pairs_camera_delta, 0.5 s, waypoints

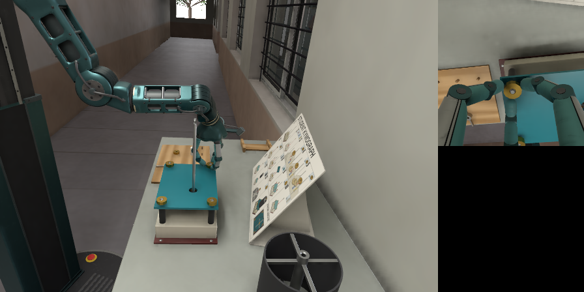R -30 54 917, -6 90 44, -54 34 -77, 29, tips 0 -21 151, 22 13 152, -19 11 151. Base. Camera 586, 6 -90 -44

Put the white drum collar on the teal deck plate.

position x=+21 y=-76 z=+10 rotation rx=-16.9 ry=-12.1 rz=-23.7 grip=+3 thumb thumb_x=+0 thumb_y=-3 thumb_z=+1 index index_x=+0 index_y=+0 index_z=-1 middle middle_x=-2 middle_y=+1 middle_z=+1 | base forward=+0 left=+0 turn_left=+0.0
